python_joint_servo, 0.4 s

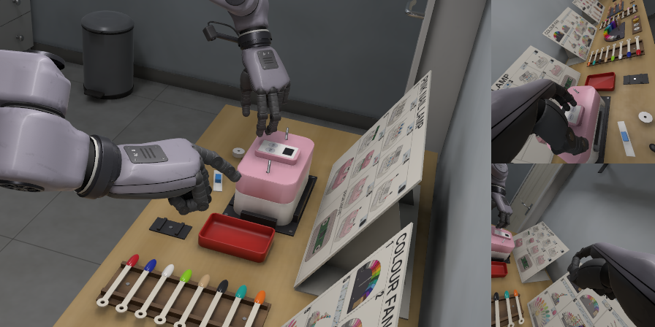R joints -34 23 127 66 -38 -53, 329 -200 292, 35 33 -88, 64 60 48, 0, tips 32 78 95, 26 110 122, 5 41 64, -11 37 59, -27 36 54. L joints -29 23 108 48 -52 -52, 271 301 154, 0 1 -100, -69 73 1, 62, tips 15 -8 125, 24 -85 125, 5 -85 126, -11 -40 66, -27 -38 59. Torso joints 700. Base. Camera 535 -800 759, -20 82 -53, 95 30 10
right.servo_j([-0.588, 0.407, 2.215, 1.147, -0.658, -0.922])
right.gripper.move(0.000)
right.move_thumb(0.032, 0.078, 0.095)
right.move_index(0.026, 0.110, 0.122)
right.move_middle(0.005, 0.041, 0.064)
right.move_ring(-0.011, 0.037, 0.059)
right.move_little(-0.027, 0.036, 0.054)
left.servo_j([-0.505, 0.393, 1.894, 0.842, -0.903, -0.909])
left.gripper.move(0.062)
left.move_thumb(0.015, -0.008, 0.125)
left.move_index(0.024, -0.085, 0.125)
left.move_middle(0.005, -0.085, 0.126)
left.move_ring(-0.011, -0.040, 0.066)
left.move_little(-0.027, -0.038, 0.059)
torso.move(0.700)
base.move(0.000, 0.000, 0.000)

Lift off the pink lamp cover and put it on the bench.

right.servo_j([-0.589, 0.409, 2.215, 1.149, -0.658, -0.922])
right.move_thumb(0.032, 0.079, 0.095)
right.move_index(0.027, 0.110, 0.122)
right.move_ring(-0.011, 0.037, 0.058)
left.servo_j([-0.161, 0.356, 1.704, 0.995, -1.460, -1.477])
left.move_thumb(0.015, -0.008, 0.124)
left.move_index(0.024, -0.085, 0.126)
